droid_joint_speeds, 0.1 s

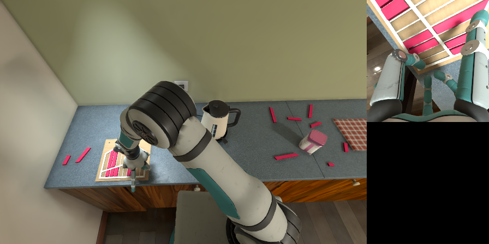R joints -58 46 106 -1 26 132, 337 432 57, 2 2 -100, 28 -96 -1, 27, tips 0 -22 133, 108 -35 133, 13 17 133, -13 17 133, -113 -37 129. Torso joints 868. Base. Camera 14 194 905, 59 3 -81, 6 -100 0

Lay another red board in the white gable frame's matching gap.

[0.45, -0.28, 0.67, 0.07, -0.42, -1.06, 0.83, 0.000, 0.000, 0.000, 0.000, 0.000, 0.000, 0.000, 0.000, 0.000, 0.000, 0.000, 0.000, 0.000, 0.000, 0.000, 0.000, 0.000, 0.000, 0.00]
